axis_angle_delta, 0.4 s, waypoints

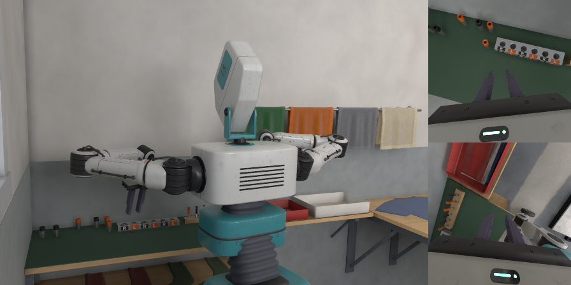R 327 -268 170, 14 -2 -99, -97 -22 -13, 34. L 499 234 120, 32 8 -94, 25 -97 0, 34. Base. Camera -1044 706 609, 87 -48 -13, -48 -88 2

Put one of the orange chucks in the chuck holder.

right position: 0.0 0.0 0.0
left position: 10.6 7.1 -5.2; rotation: 0.08 -0.58 -0.81 12.9
